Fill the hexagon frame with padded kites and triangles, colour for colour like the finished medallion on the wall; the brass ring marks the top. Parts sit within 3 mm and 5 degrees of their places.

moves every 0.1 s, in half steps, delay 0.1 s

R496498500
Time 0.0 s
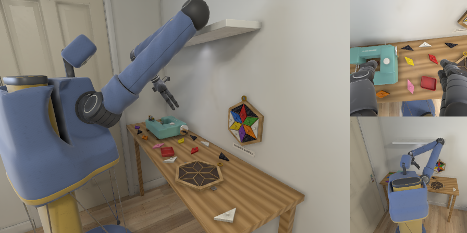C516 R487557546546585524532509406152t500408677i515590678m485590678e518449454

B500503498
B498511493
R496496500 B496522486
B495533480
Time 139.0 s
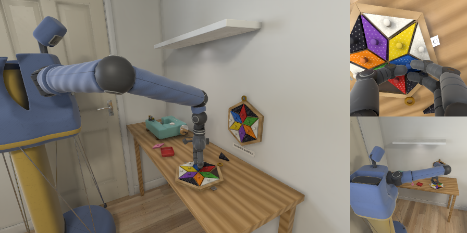C516 R524628461499600500500500600002t500485659i515513661m485508659e449503393

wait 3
Rt500502499
R496494500t500501500i500499500
Rt500499500i500501500m500501500
Rt500498500i500502500m500503500
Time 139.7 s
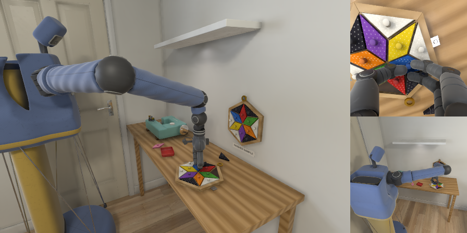C516 R524628461499600500500500600002t500485659i515513661m485508659e449503393

Rt500496500i500504500m500504500
Rt500495500i500505500m500505500
Rm500508501
Rt500498500
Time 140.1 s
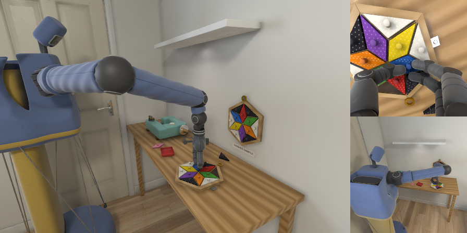C516 R524628461499600500500500600011t500481659i515518661m485512659e449503393

R500490502
R502482504500498498500i500500499m500502500
R508464508500498494500
R515452515501496488500m500501500
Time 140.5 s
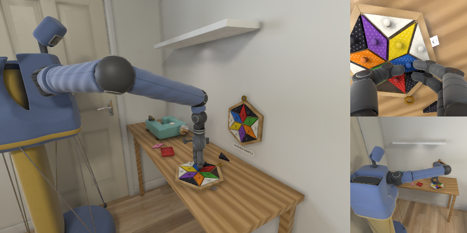C516 R525626461500600500499500600016t500479659i515519660m485518660e448503392

R533448528501494476500
R550452541500492466500
R575460558502488468500e519488525
R596472573503484476500e539486552
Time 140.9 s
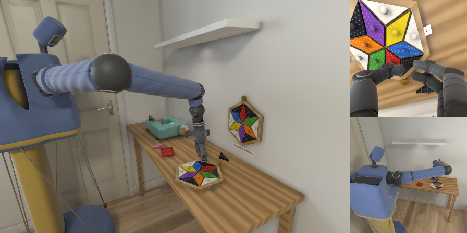C516 R534616468518598501495500600016t500479659i515519660m485518660e448501392

R610488580505484486500e554490575
R608504578506484494500e559496589
R593518565510484505500
R570528548511486513500
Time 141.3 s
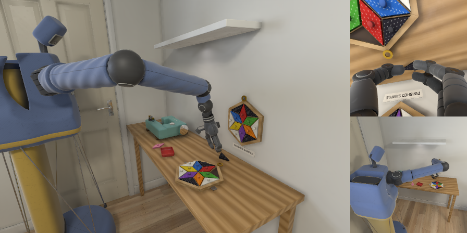C516 R556615484524597507483497598016t500479659i515519660m485519660e460499410

R543534528509492511500
R519534513504496504500
R504520502
hold
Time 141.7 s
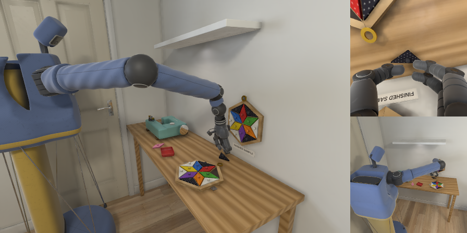C516 R565623489516598513478491597016t500479659i515519660m485519660e465502419

hold
hold
R500510502
R502522500502500500500
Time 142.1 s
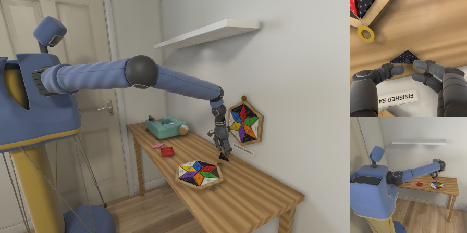C516 R565623490517598513478491597016t500479659i515519660m485519660e465503419

R500526500
R498520500
R498512502500500500500
R498506500
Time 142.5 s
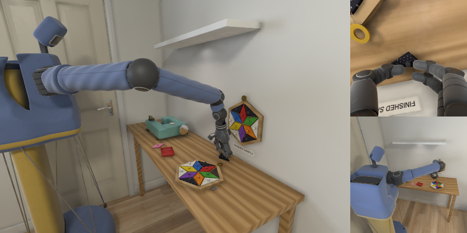C516 R565628490516598514478490597016t500479659i515519660m485519660e466505420

R496502502
R496498502
hold
hold
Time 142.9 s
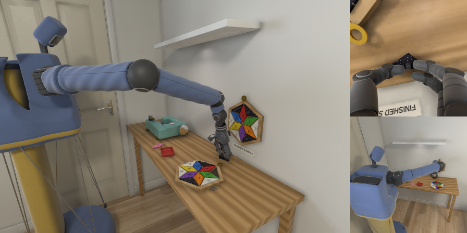C516 R565629490516598513478490597016t500480658i515519660m485519660e466506420

hold
Rt500505500i500495500m500495500
hold
Ri500495500m500495500
Rt500504500i500495500m500495500
Rt500498500m500495500
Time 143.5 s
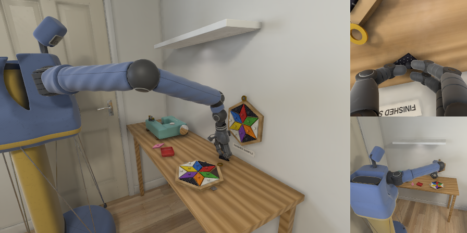C516 R565629490516598513478490597006t500484659i515513660m485513660e466506420

Ri500500501m500495500
R498498500t500500499m500500499
Rt500504499i500499499m500500499
Rt500505498i500498499m500500499
hold
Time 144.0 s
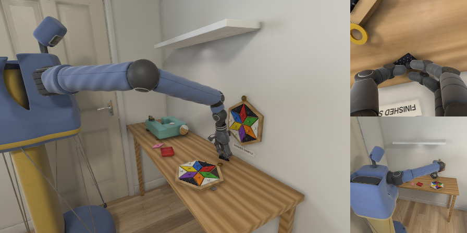C516 R565629490516598513478490597004t500485658i515513660m485510659e466506420

R498494500t500503499i500497499m500499500
R496488500
R494474496500502498500e500488502
R490458491i500496499m500499500e495484490
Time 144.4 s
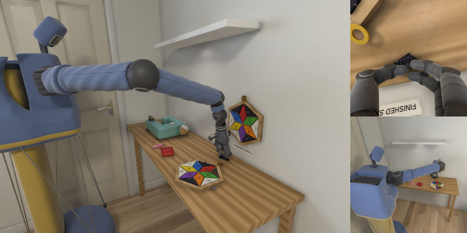C516 R565626489517598513479490597003t500485659i515513660m485509659e465504419

R483446477496506492500e482484465
R472444456493512484500e465490436
R461444436493516482500e452490417
R452450419497518488500e445492413
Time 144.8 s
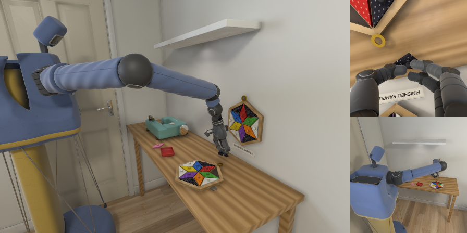C516 R560617480526596508485496599003t500485659i515513661m485508659e458500406

R449460409498520494500
R447470401500522498500
R449480403502522504500
R449498403505520512500
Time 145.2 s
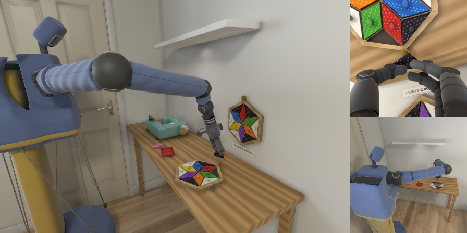C516 R550611460530595504500495600003t500485659i515513661m485508659e444502387

R458522420509516517500
R471550444509510517500e489512487
R484558469505506512500
R493548490
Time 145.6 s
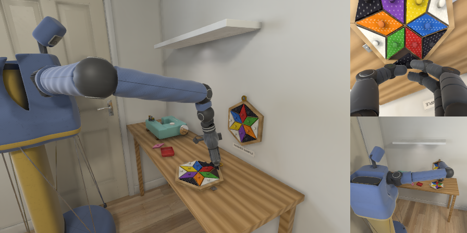C516 R544619447520598508509490599003t500485659i515513661m485508659e440505382

R494530496
R496510500
hold
hold
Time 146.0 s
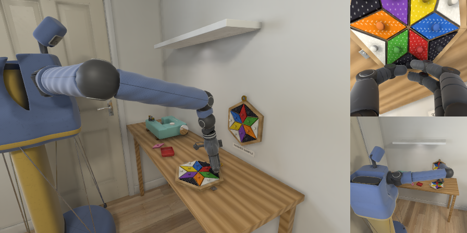C516 R544624446520598508510490599003t500485659i515513661m485508659e440506382

hold
R500500502500496500500
R502504502500494502500
R502506500t500503499i500495498m500499500
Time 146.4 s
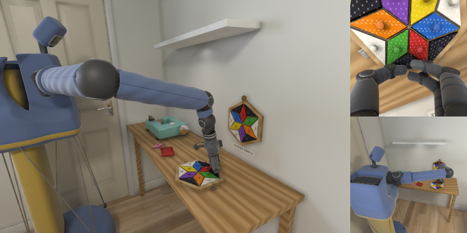C516 R544625447519598508507490599003t500485659i515513661m485508659e441506383

R502506500
R500506500
R498504502
R496502502
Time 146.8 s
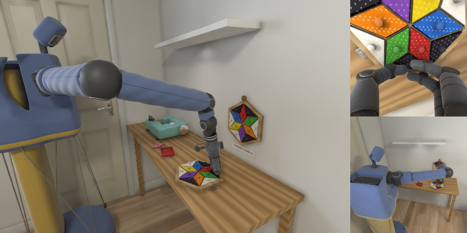C516 R545627447518598508507490599002t500485659i515513661m485507659e442506384

R496502502
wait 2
R498498500t500502499i500498499
R498496500t500501500i500499500
Rt500498500i500502500m500502500
Rt500497500i500503500m500503500
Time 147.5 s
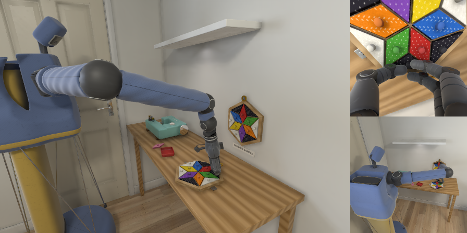C516 R545627447518598508507490599003t500485659i515513661m485508659e442506384

Rt500495500i500505500m500505500
Rt500495500i500506500m500509501
Rt500497500i500504500
R496492502m500506501
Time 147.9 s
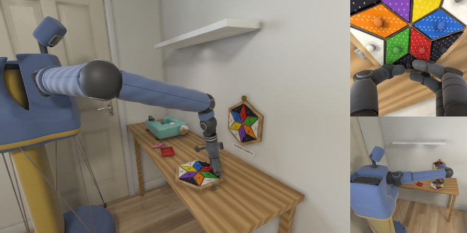C516 R545627447518598508507490599015t500479659i515519661m485516660e442506384

R496482502i500500499m500503500
R496468502498500498500
R492448502t500501500
R484428501496500496500
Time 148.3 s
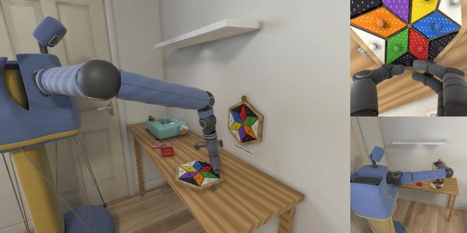C516 R544621447519598507507491599016t500479659i515519660m485518660e440505382

R470414506494500492500
R457408510491502487500e470490470
R441412511487502483500e466492468
R433422514485502481500
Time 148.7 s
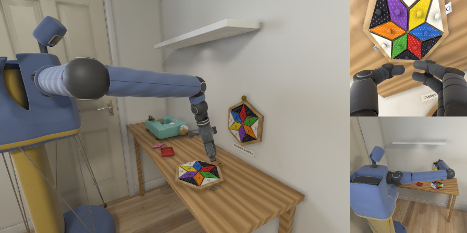C516 R536603448528596501507496600016t500480659i515519660m485519660e432504375

R439442513487502483500
R455460510491502489500
R476480505494500496500
hold
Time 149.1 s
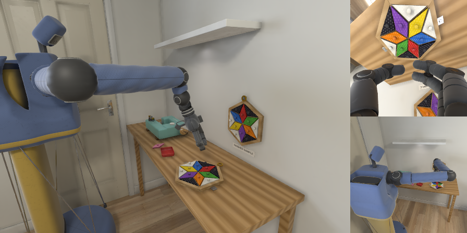C516 R527595449537593495508502600016t500480659i515519660m485519660e428505371

R496498502500500500500
hold
hold
hold
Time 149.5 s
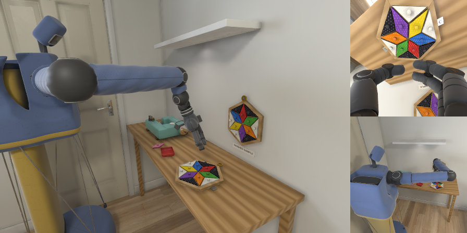C516 R527595449537593495508502600016t500480659i515519660m485519660e428505371

hold
hold
hold
hold
